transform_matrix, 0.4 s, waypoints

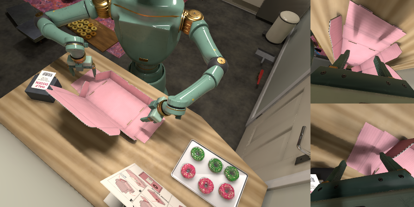R 423 -274 60, -3 -5 -100, -24 97 -4, 100. L 595 111 87, -16 -56 -82, 97 -26 -1, 72. Base. Camera 1021 162 873, -53 -2 -85, -18 98 8
right matrix: -0.970 -0.243 -0.029 0.423 -0.242 0.969 -0.051 -0.274 0.041 -0.043 -0.998 0.060; gripper: 0.100
left matrix: 0.205 0.966 -0.159 0.595 0.790 -0.259 -0.556 0.111 -0.578 -0.012 -0.816 0.087; gripper: 0.072
base: 0.000 0.000 0.000

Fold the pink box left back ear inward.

right matrix: -0.810 -0.586 0.021 0.426 -0.586 0.810 0.014 -0.283 -0.025 -0.002 -1.000 0.063
left matrix: -0.164 0.985 0.046 0.640 0.799 0.160 -0.580 0.108 -0.579 -0.058 -0.814 0.108; gripper: 0.032
